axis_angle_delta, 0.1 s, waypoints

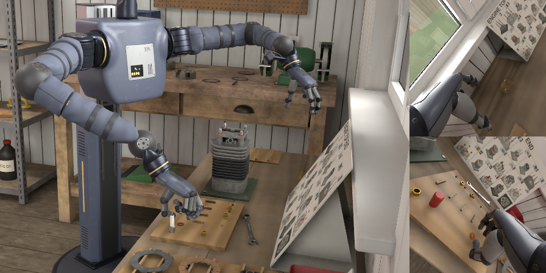R 586 -292 13, 10 -14 -99, 83 55 0, 14, tips 17 26 107, 17 68 108, 6 43 74, -10 40 66, -22 39 60. L 555 331 208, -1 0 -100, -100 4 1, 94, tips 15 8 124, 24 -101 125, 6 -101 125, -10 -41 66, -21 -39 60. Base. Camera 1395 -1182 608, -61 74 -29, 76 65 4

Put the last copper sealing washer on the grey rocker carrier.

right position: 0.0 0.0 -1.5; rotation: -0.03 -0.07 1.00 0.5; thumb: 0.0 0.0 0.0; index: 0.0 0.0 0.0; middle: 0.0 0.0 0.0; ring: 0.0 0.0 0.0; little: 0.0 0.0 0.0
left position: 0.1 0.0 0.1; rotation: 0.12 -0.11 0.99 0.7; gripper: 9.3; thumb: 0.0 0.0 0.0; index: 0.0 0.0 0.0; middle: 0.0 0.1 0.0; little: 0.0 0.0 0.0
base: 0.0 0.0 0.0
